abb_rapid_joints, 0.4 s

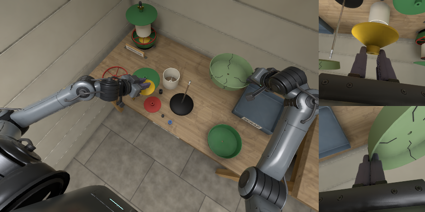R joints 46 2 -4 68 -59 -73 69, 718 -131 349, 51 21 -83, 1 97 24, 5. L joints -13 54 -5 129 -33 -41 69, 470 278 298, 74 -20 -64, 26 97 0, 23. Torso joints 540. Base. Camera 207 30 907, 31 19 -93, 54 -84 0
T_ROB_R: MoveAbsJ [45.8,2.0,-4.1,67.8,-59.1,-72.7,69.3], vmax, fine, tool0;
T_ROB_R: g_MoveTo 5.5;
T_ROB_L: MoveAbsJ [-13.0,53.8,-5.3,129.2,-32.6,-41.4,68.6], vmax, fine, tool0;
T_ROB_L: g_MoveTo 23.3;
Set_torso [539.7];
Set_base [0.0,0.0,0.0];

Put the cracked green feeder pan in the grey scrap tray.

T_ROB_R: MoveAbsJ [42.6,11.1,-8.3,66.4,-45.3,-67.0,69.0], vmax, fine, tool0;
T_ROB_R: g_MoveTo 0.0;
T_ROB_L: MoveAbsJ [-13.0,53.7,-5.3,129.2,-32.6,-41.4,68.6], vmax, fine, tool0;
T_ROB_L: g_MoveTo 0.5;
Set_base [-0.1,0.1,0.0];
